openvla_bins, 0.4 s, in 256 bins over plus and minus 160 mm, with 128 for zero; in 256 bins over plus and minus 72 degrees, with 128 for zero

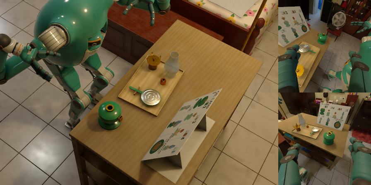R -392 -122 1499, 85 41 33, -11 75 -65, 126, tips 0 -75 146, 12 74 147, -12 74 147. L -1 -382 1675, -32 94 -15, -94 -33 -11, 126, tips 0 75 145, 12 -74 147, -12 -74 147. Base. Camera 2282, 7 -58 -81

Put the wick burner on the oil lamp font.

128 128 128 128 128 128 255 128 128 128 128 128 128 128 128 128 128 128 128 128 128 128 255 128 128 128 128 128 128 128 128 128 144 78 126
